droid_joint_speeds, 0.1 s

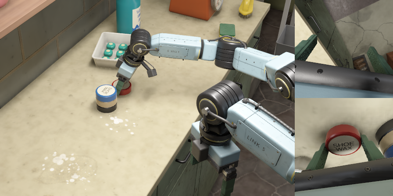R joints -17 70 31 72 -119 77 -162, 314 -761 25, 23 -25 -94, 72 70 -1, 70. L joints 116 3 -91 75 115 -97 74, 419 -49 289, 0 0 -100, 0 100 0, 110. Torso joints 306. Camera 881 540 1078, -36 -70 -62, -90 44 2

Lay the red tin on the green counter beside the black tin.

[-0.02, -0.01, 0.03, -0.02, 0.03, -0.01, -0.11, 0.22, 0.00, 0.00, 0.00, 0.00, 0.00, 0.00, 0.00, 0.00, 0.000]
